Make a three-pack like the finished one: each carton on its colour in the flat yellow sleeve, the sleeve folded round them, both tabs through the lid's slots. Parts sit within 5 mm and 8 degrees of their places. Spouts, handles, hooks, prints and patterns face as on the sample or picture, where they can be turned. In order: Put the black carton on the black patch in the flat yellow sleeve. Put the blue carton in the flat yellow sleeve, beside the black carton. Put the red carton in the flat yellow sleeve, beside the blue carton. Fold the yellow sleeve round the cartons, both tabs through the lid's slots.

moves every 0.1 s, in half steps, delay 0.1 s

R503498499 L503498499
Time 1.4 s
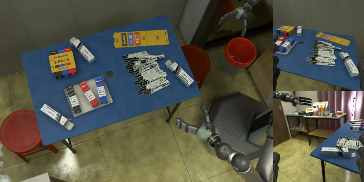C570 R656869487441507420420501560126t500425645i523574647m500574647r477574647e765891518 L584850350447530579584504555126t500576645i523426647m500426647r477426647e671879269

B501502500
B504506500
B507513500
B511519500
B515525500
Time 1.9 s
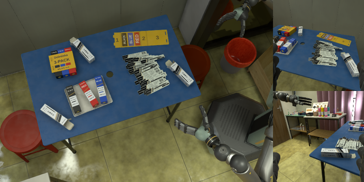C570 R651869484440507420420502560126t500425645i523574647m500574647r477574647e760891515 L580850347447530579584504555126t500576645i523426647m500426647r477426647e666879266

B519531500
B522537500
B524542501
B527546501
B529550500
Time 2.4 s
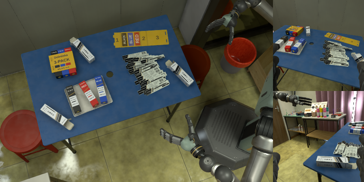C570 R631869471441507420420501560126t500425645i523574647m500574647r477574647e740891501 L559850333447530579584504555126t500576645i523426647m500426647r477426647e646879252

B531554500
B533557500
B535558501
B536560501
B536561500
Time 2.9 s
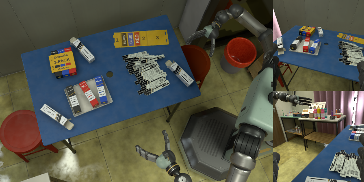C570 R600869450441507420420502559126t500425645i523574647m500574647r477574647e710891481 L529850312447530579583504555126t500576645i523426647m500426647r477426647e616879232

B536561500
B535561500
B535560501
B534559501
B533556500
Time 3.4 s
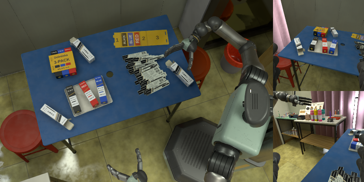C570 R568869428441507420419501559126t500425645i523574647m500574647r477574647e678891460 L497850290447530579583504555126t500576645i523426647m500426647r477426647e584879210

B531552500
B529549500
B526545500
B524541500
B521536501
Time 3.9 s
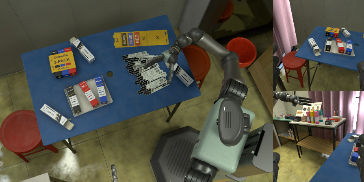C570 R543869411441507420420501559126t500425645i523574647m500574647r477574647e653891442 L472850273447530579583504555126t500576645i523426647m500426647r477426647e559879193

B518530501
B514524500
B511518500
R503500502 B507512500
hold
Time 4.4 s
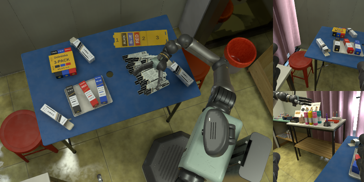C570 R531869403441507420419502559126t500425645i523574647m500574647r477574647e641891434 L460850265446530579583504555126t500576645i523426647m500426647r477426647e548879185

B504502496
B512503488
B524506478
B535509469
B545511460
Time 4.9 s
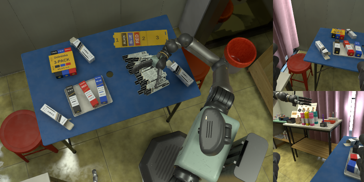C570 R528869409436507423423501564126t500425645i523574647m500574647r477574647e639891434 L449850276451530582587504550126t500576645i523426647m500426647r477426647e531879191

B553513453
B558514447
B562514444
B564514442
B561513444
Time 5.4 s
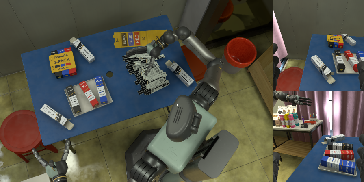C570 R518869433422507438438502578126t500425645i523574647m500574647r477574647e632891435 L414850318469530590595503532126t500576645i523426647m500426647r477426647e478879218

B559513446
B553512452
B547511456
B538509464
B528507474
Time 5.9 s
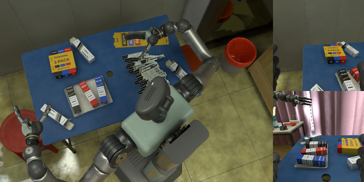C570 R515870455412507452452502588126t500425645i523574647m500574647r477574647e628891436 L392851360485530594599503514126t500576645i523426647m500426647r477426647e437879250

B518505484
hold
hold
hold
hold
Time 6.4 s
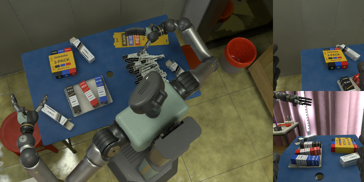C570 R515869457411507455455501589126t500425645i523574647m500574647r477574647e627891436 L390850366488529595599504512126t500576645i523426647m500426647r477426647e431879256

hold
hold
hold
hold
hold
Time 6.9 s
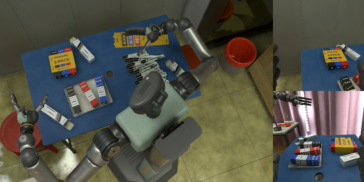C570 R515869458411507455455501589126t500425645i523574647m500574647r477574647e626891437 L389850367488530595599504512126t500576645i523426647m500426647r477426647e431879256

hold
R494504491510494504500 L500502512504506509500
R485512483521488511500 L500508526506516520500
R472520473534480517500 L498514541510526533500
R460528463547470523500 L497518557516534546500
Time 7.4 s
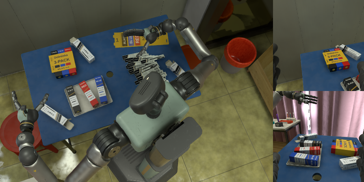C570 R511872454415508448448485584126t500425645i523574647m500574647r477574647e625889440 L389852372495524597598518501126t500576645i523426647m500426647r477426647e430880257

R446532451560462529500 L496522573522542559500
R436536445568458531500 L495524582524548567500
R435532446563460531500 L498524574527542565500
R440526450557464527500 L501522562529532559500e458444518
R446522451553468524500 L506520554528526553500e458440521
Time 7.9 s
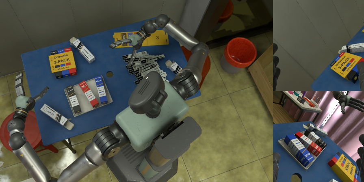C570 R494881441434523429436432537126t500425645i523574647m500574647r477574647e606882456 L389859393524508597568570478126t500576645i523426647m500426647r477426647e419869262

R455516459544474521500 L506514542524522544500
R460514465538476519500e444476528 L504512535523518538500
R461514468537478516500e455462530 L503514533522516536500
R458516466540476519500e450458530 L505516537526516538500e475528558
R446520454549468524500e431454530 L508520548532518546500e476552582
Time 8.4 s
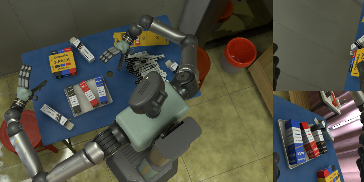C570 R482887431446541427447416492126t500425645i523574647m500574647r477574647e591874464 L389863403540498592532594488126t500576645i523426647m500426647r477426647e411865273

R434524444558462528500e412452527 L513524558538520555500e473548602
R425528438565460532500e394458518 L516524565546522562500e470522607
R423530434571456533500 L519524567551522566500
R424530433573454535500 L520524565554518568500
R423528432573454535500 L522524562555516566500
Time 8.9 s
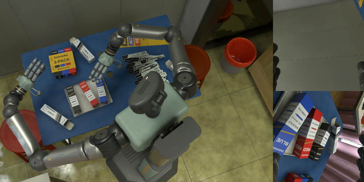C570 R463895416457567439482428433126t500425645i523574647m500574647r477574647e569865468 L393869419560490580483595525126t500576645i523426647m500426647r477426647e405871295

R424532433572456536500 L525524561555516566500
R428532435568458534500 L528524560556514564500
R438530441560462529500 L529526559557512563500
R448524451550468525500 L530526557559512564500
R465518469536478518500 L532526554557512563500
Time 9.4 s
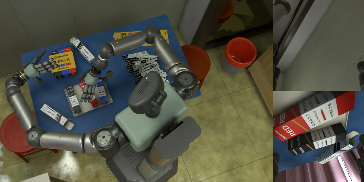C570 R443904400453583470531483406126t500425645i523574647m500574647r477574647e539856461 L399877435576492564445544571126t500576645i523426647m500426647r477426647e401862321

R480510480523486512500 L536524551557514560500
R490504489510494506500 L538524548558514558500
L539524546560514559500
L540526542560514559500
R506498499500500500500 L541524536558516558500
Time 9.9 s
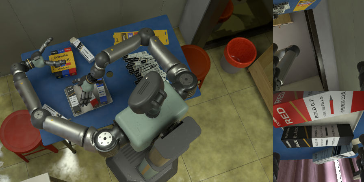C570 R438906396449583478540500408126t500425645i523574647m500574647r477574647e531854457 L409885449586508551456460580126t500576645i523426647m500426647r477426647e406856346

L544522531560518559500
R503498499 L549520527560520559500
L551522521558522558500
L551520516556522557500
L546518513550520551500
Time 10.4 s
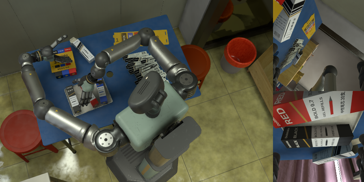C570 R438906396449583478540500408126t500425645i523574647m500574647r477574647e531854457 L421892456585530544507412546126t500576645i523426647m500426647r477426647e408848353

L540514511543516544500
L529512507532512532500
L519506503519508522500
L511502502
L504498500502500504500
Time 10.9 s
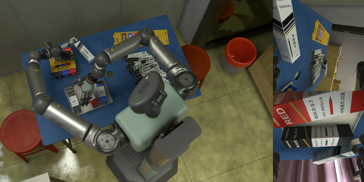C570 R438906396449583478540500408126t500425645i523574647m500574647r477574647e531854457 L428896458580541544536409520126t500576645i523426647m500426647r477426647e409839356

hold
L504498498
hold
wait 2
L504496498
R506496499 L507496497
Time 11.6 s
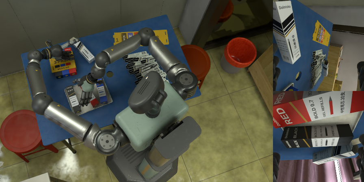C570 R438906396449583478540500408126t500425645i523574647m500574647r477574647e531854457 L428896458580541545536409520126t500576645i523426647m500426647r477426647e409838355

hold
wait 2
Rt500499499i500501499m500501499r500501499
Rt500493496i500507497m500507497r500508497
Rt500483490i500517491m500517491r500517491
Rt500477483i500523486m500523486r500522486
